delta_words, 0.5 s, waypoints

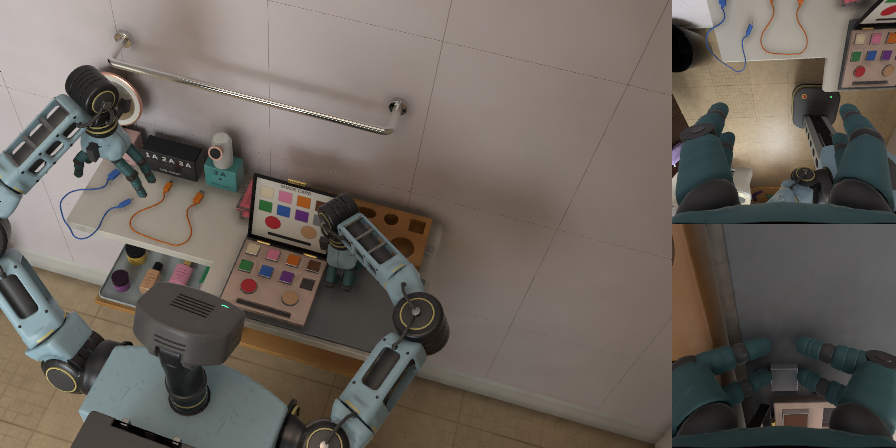R 112 1517 947, 15 99 -5, -31 0 -95, 20, tips 19 -19 108, 19 18 108, -19 20 109, -19 -20 109. L -354 1204 962, 0 100 0, 95 0 -32, 112, tips 19 66 131, 19 -66 131, -19 -66 131, -19 66 131. Base. Camera 1525, 5 81 58, 100 -6 0

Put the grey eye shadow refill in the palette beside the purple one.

R left 22 up 25 near 17 tipnear 1 cw 22 tipright 1 open 1t500501500i500501501m500498500r500502500 B500500500
